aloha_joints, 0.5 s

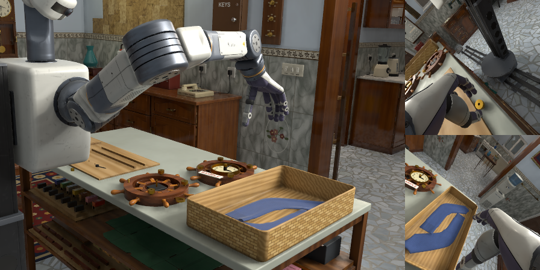R joints 27 119 -17 116 107 -54 18, 435 -449 354, 0 0 -100, 100 0 0, 96, tips 15 -12 123, 21 106 124, 4 106 125, -13 107 122, -28 104 102. L joints 65 88 -91 83 127 -81 -122, 342 515 44, 0 0 -100, 27 96 0, 36, tips 15 -21 124, 23 -72 125, 7 -73 125, -10 -40 66, -21 -39 60. Torso joints 712. Base. Camera -487 -1147 599, 69 68 -25, 71 -70 3
[1.141, 1.533, -1.593, 1.446, 2.219, -1.417, -2.131, 0.37, 0.015, -0.021, 0.124, 0.023, -0.072, 0.125, 0.007, -0.073, 0.125, -0.010, -0.040, 0.066, -0.021, -0.039, 0.060, 0.464, 2.074, -0.303, 2.017, 1.874, -0.936, 0.317, 1.00, 0.015, -0.012, 0.123, 0.021, 0.106, 0.124, 0.004, 0.106, 0.125, -0.013, 0.107, 0.122, -0.028, 0.104, 0.102, 0.712, 0.000, 0.000, 0.000]

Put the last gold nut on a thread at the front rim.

[1.098, 1.493, -1.613, 1.406, 2.233, -1.367, -2.169, 0.27, 0.015, -0.026, 0.124, 0.023, -0.068, 0.125, 0.007, -0.068, 0.125, -0.010, -0.040, 0.066, -0.021, -0.039, 0.060, 0.464, 2.074, -0.303, 2.017, 1.874, -0.935, 0.317, 1.00, 0.015, -0.012, 0.123, 0.021, 0.106, 0.124, 0.004, 0.106, 0.125, -0.013, 0.107, 0.122, -0.028, 0.104, 0.102, 0.712, 0.000, 0.000, 0.000]
